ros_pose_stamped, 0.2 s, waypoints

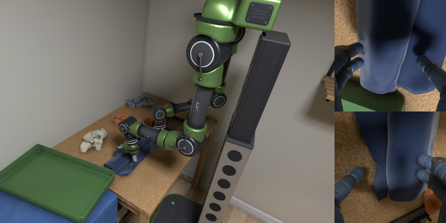R 350 -34 46, 41 -6 -91, 90 -13 41, 75, tips 0 -46 145, 12 45 146, -12 45 147. L 418 160 45, 37 -5 -93, -92 13 -37, 75, tips 0 46 146, 12 -45 147, -12 -46 147. Base. Camera -36 956 939, 25 -81 -52, -92 -37 13
right_pose: {position: {x: 0.3498, y: -0.0340, z: 0.0459}, orientation: {x: 0.738, y: 0.641, z: 0.139, w: 0.159}}
right_gripper: {position: 0.0746}
right_thumb: {thumb_x: 0.0000, thumb_y: -0.0464, thumb_z: 0.1454}
right_index: {index_x: 0.0115, index_y: 0.0454, index_z: 0.1464}
right_middle: {middle_x: -0.0115, middle_y: 0.0452, middle_z: 0.1466}
left_pose: {position: {x: 0.4183, y: 0.1599, z: 0.0449}, orientation: {x: -0.645, y: 0.740, z: -0.143, w: 0.126}}
left_gripper: {position: 0.0749}
left_thumb: {thumb_x: 0.0000, thumb_y: 0.0465, thumb_z: 0.1456}
left_index: {index_x: 0.0115, index_y: -0.0453, index_z: 0.1470}
left_middle: {middle_x: -0.0115, middle_y: -0.0458, middle_z: 0.1470}
base: {forward: 0.0000, left: 0.0000, turn_left: 0.000}

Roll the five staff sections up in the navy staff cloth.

right_pose: {position: {x: 0.3509, y: -0.0337, z: 0.0471}, orientation: {x: 0.738, y: 0.641, z: 0.139, w: 0.158}}
right_gripper: {position: 0.0782}
right_thumb: {thumb_x: 0.0000, thumb_y: -0.0500, thumb_z: 0.1454}
right_index: {index_x: 0.0115, index_y: 0.0488, index_z: 0.1464}
right_middle: {middle_x: -0.0115, middle_y: 0.0488, middle_z: 0.1466}
left_pose: {position: {x: 0.4181, y: 0.1602, z: 0.0460}, orientation: {x: -0.645, y: 0.740, z: -0.143, w: 0.126}}
left_gripper: {position: 0.0788}
left_thumb: {thumb_x: 0.0000, thumb_y: 0.0505, thumb_z: 0.1456}
left_index: {index_x: 0.0115, index_y: -0.0492, index_z: 0.1470}
left_middle: {middle_x: -0.0115, middle_y: -0.0498, middle_z: 0.1470}
base: {forward: -0.0001, left: 0.0000, turn_left: 0.000}
